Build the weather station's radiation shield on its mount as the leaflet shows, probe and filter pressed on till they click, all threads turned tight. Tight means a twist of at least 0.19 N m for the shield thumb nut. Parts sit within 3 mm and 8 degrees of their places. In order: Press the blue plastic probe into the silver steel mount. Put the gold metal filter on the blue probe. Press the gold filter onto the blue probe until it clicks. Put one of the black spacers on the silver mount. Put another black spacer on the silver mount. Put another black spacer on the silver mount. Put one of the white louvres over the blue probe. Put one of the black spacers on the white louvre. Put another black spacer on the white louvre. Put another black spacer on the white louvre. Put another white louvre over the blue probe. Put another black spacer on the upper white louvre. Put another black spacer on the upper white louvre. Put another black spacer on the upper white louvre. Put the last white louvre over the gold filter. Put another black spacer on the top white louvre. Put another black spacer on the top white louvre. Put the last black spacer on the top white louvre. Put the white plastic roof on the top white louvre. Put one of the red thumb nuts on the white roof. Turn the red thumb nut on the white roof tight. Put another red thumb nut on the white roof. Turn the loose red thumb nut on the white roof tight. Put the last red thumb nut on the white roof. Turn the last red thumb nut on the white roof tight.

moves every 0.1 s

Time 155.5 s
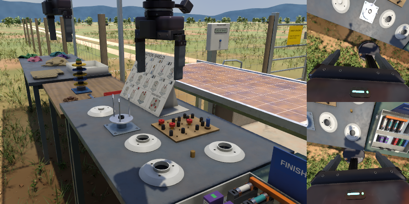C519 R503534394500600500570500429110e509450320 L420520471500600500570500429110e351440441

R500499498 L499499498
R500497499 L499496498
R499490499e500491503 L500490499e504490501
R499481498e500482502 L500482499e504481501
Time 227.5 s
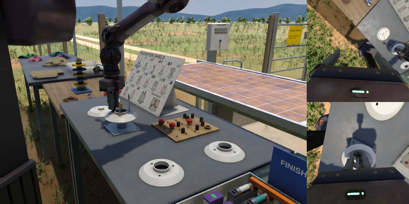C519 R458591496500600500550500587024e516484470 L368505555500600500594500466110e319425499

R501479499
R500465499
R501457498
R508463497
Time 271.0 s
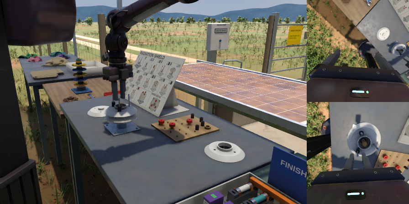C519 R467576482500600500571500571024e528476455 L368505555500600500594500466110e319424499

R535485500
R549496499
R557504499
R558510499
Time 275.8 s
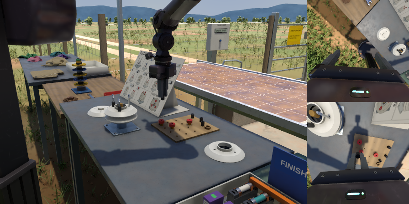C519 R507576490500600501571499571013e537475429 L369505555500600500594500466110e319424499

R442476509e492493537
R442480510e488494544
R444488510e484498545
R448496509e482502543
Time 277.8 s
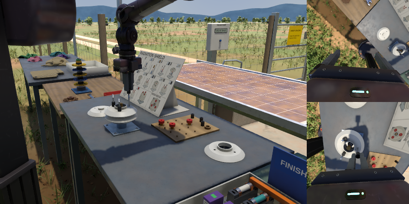C519 R475572496500600500571500571013e528475454 L369505555500600500594500466110e319424499

R500501499
R500501499
R500501498
R500501499
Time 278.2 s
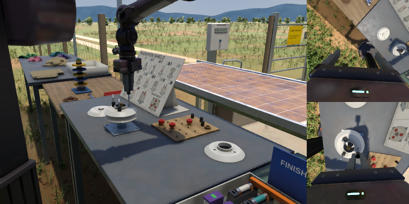C519 R474573496500600500571500571013e528476454 L369505555500600500594500466110e319424499

R500502499
R500503499
hold
hold
hold
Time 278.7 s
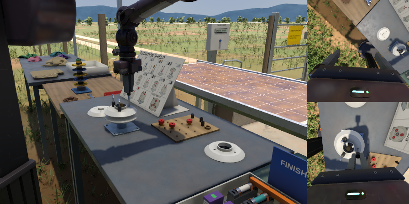C519 R475574496500600500571500571013e528476454 L369505555500600500594500466110e319424499

R500506499
R500513499
R500520498
R500524499
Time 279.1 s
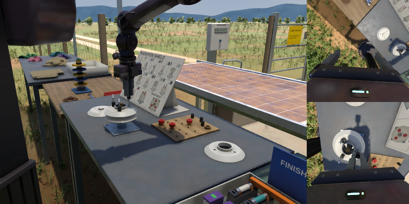C519 R475579496500600500571500571013e527479455 L369505555500600500594500466110e319424499

R500520499
R500512499500501500511
R500506499
R500503499
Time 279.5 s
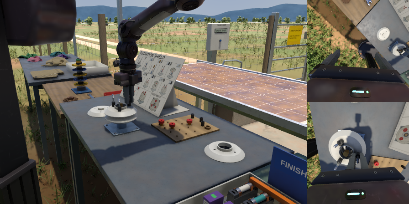C519 R475586496500600500571500570013e526482456 L369505555500600500594500466110e319424499

hold
hold
hold
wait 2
R500489498e500493501
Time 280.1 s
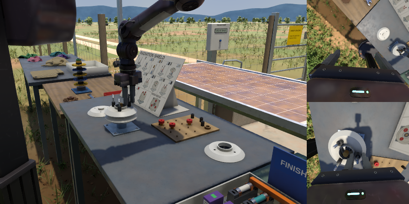C519 R475586496500600500571500570024e526483456 L369505555500600500594500466110e319424499

R500478498e503485499
R502470498500499500500
R505467495500498500500
R519475487500494500500
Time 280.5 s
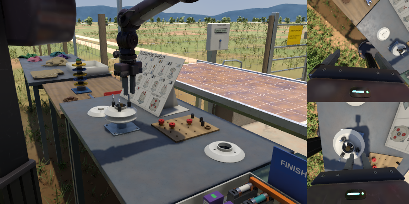C519 R475574496500600500570500571024e529476453 L368505555500600500594500466110e319425499

R535489477500489500538
R547501469500485500500
R553508465500483500500
R553512465500482500500e511500442
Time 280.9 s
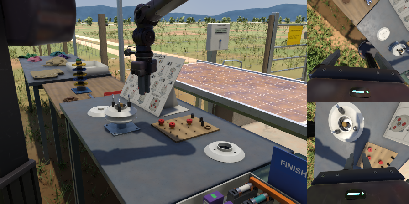C519 R494573484500600500554500584029e537474431 L369505555500600500594500466110e319425499

R552515466500482500500e505500446
R551517467500483499500
R550518467500483499500
R550517466500482500500
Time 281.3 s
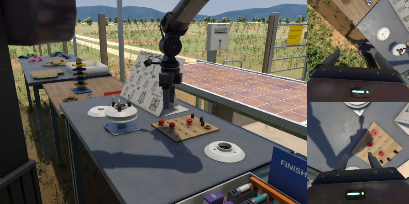C519 R517581469500600500530500595062e537475407 L369505555500600500594500466110e319424499

R551517465500482500500
R551518466500483499500
R550518467500483499500
R549517468500483499500
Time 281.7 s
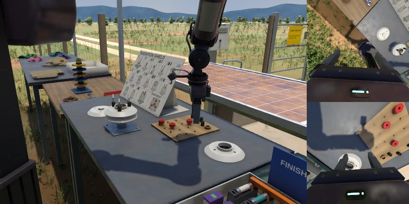C519 R540589454500600500504500600062e534476394 L369505555500600500594500466110e319424499

R547517469500483500500
R541518473500485500500
R533519478501489499500
R520519486501493499500
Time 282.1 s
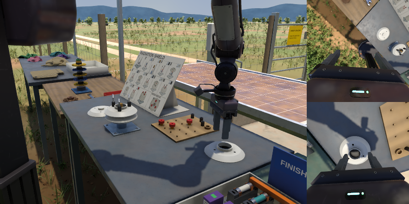C519 R559598442499600500482500598062e534476394 L369505555500600500594500466110e319424499

R509517493500496499500
R503510497
hold
R498499500
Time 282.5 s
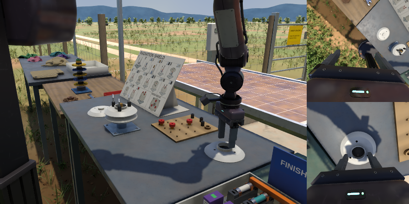C519 R562603440500600500479500598062e535477397 L369505555500600500594500466110e319424499

hold
hold
hold
R498499500
hold
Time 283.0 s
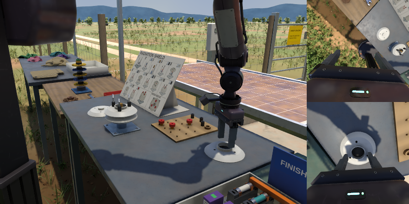C519 R562603440500600500479500598062e535477397 L369505555500600500594500466110e319424499

hold
R498498499
hold
hold
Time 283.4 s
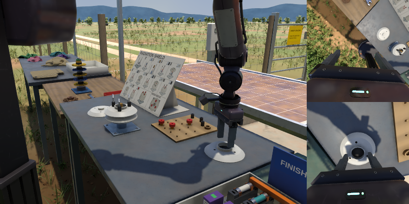C519 R561603440500600500479500598062e535477397 L369505555500600500594500466110e319424499

R499504499500497500500
R499509499500496500500
R498510500500497500500
R499509500500498500484
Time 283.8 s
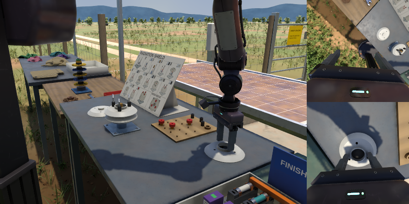C519 R561606440500600500475500597062e536478400 L369505555500600500594500466110e319424499

R499506499
R499503499
hold
hold
